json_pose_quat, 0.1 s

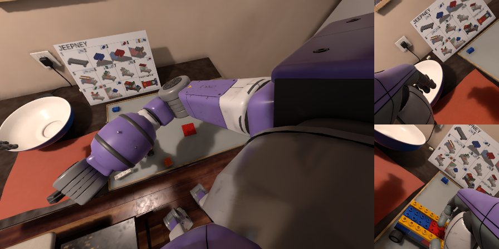R 380 84 108, 0 0 -100, 95 -31 -1, 12, tips 17 27 106, 17 66 108, 7 43 74, -10 40 66. L 515 309 222, 0 0 -100, -87 50 0, 96, tips 15 12 123, 21 -106 124, 4 -106 125, -13 -107 122. Base. Head -41 61. Camera 119 -43 585, 37 -32 -87, -66 -75 0
{"right": {"position": [0.380, 0.084, 0.108], "rotation": [0.003, -0.809, -0.588, 0.000], "gripper": 0.012, "thumb": [0.017, 0.027, 0.106], "index": [0.017, 0.066, 0.108], "middle": [0.007, 0.043, 0.074], "ring": [-0.010, 0.040, 0.066]}, "left": {"position": [0.515, 0.309, 0.222], "rotation": [0.000, -0.500, 0.866, 0.001], "gripper": 0.096, "thumb": [0.015, 0.012, 0.123], "index": [0.021, -0.106, 0.124], "middle": [0.004, -0.106, 0.125], "ring": [-0.013, -0.107, 0.122]}, "base": [0.000, 0.000, 0.000], "head": [-0.716, 1.065]}

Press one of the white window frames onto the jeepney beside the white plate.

{"right": {"gripper": 0.015, "thumb": [0.018, 0.024, 0.111], "index": [0.017, 0.071, 0.114], "middle": [0.006, 0.044, 0.080], "ring": [-0.010, 0.040, 0.065]}}
